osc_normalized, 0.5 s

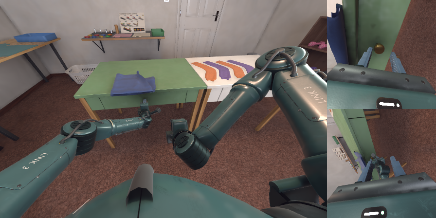R 385 -98 175, 79 -1 -61, -61 0 -79, 50. L 707 28 49, 97 -1 -25, -25 0 -97, 51. Base. Head -9 43. Camera 111 -12 552, 72 -11 -68, -15 -99 0

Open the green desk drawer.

[0.000, 0.000, 0.000, 0.000, 0.000, 0.000, 0.09, 0.077, 0.008, -0.002, 0.000, 0.000, 0.000, 0.08, 0.000, 0.000, 0.000, 0.000, 0.000]
